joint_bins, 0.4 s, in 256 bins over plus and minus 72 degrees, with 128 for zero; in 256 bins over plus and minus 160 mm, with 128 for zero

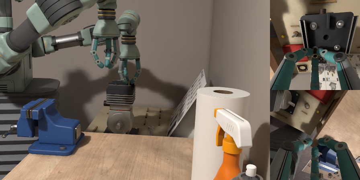R joints 130 45 -100 111 -98 120 -51, 399 -216 349, 0 0 -100, -25 -97 0, 16, tips 0 -16 147, 14 9 147, -14 8 146. L joints 100 8 -80 81 -129 130 130, 505 -15 255, 1 1 -100, -21 98 1, 12, tips 0 14 147, 12 -7 147, -13 -8 147. Torso joints 294. Base. Camera 314 -1334 494, 16 97 -21, 99 -16 3

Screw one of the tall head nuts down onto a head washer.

128 128 128 128 128 128 128 29 128 128 128 128 128 128 128 128 128 133 129 120 128 141 117 63 0 128 119 123 116 135 121 139 135 121 128 128 128 128
